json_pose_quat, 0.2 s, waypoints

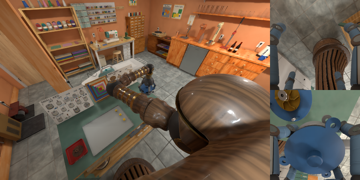R 604 -584 1052, 0 0 -100, -46 -89 0, 123, tips 0 -72 179, 72 -1 179, 0 71 179, -71 -2 179. L 49 562 867, 0 0 -100, 97 23 0, 195, tips 0 110 179, 110 0 179, 0 -110 179, -110 0 179. Base. Head -36 46. Camera 99 -48 1792, 56 -41 -72, -59 -81 0
{"right": {"position": [0.604, -0.584, 1.052], "rotation": [0.001, -0.971, 0.238, 0.000], "gripper": 0.123, "thumb": [0.000, -0.072, 0.179], "index": [0.072, -0.001, 0.179], "middle": [0.000, 0.071, 0.179], "ring": [-0.071, -0.002, 0.179]}, "left": {"position": [0.049, 0.562, 0.867], "rotation": [0.000, -0.622, -0.783, -0.002], "gripper": 0.195, "thumb": [0.000, 0.110, 0.179], "index": [0.110, 0.000, 0.179], "middle": [0.000, -0.110, 0.179], "ring": [-0.110, 0.000, 0.179]}, "base": [0.000, 0.000, 0.000], "head": [-0.629, 0.800]}

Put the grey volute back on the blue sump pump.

{"right": {"position": [0.659, -0.508, 1.056], "rotation": [0.002, -0.971, 0.238, 0.002], "gripper": 0.109, "thumb": [0.000, -0.057, 0.177], "index": [0.040, 0.001, 0.173], "middle": [0.000, 0.040, 0.173], "ring": [-0.040, 0.000, 0.173]}, "left": {"position": [0.050, 0.562, 0.867], "rotation": [0.001, -0.625, -0.781, 0.002]}}
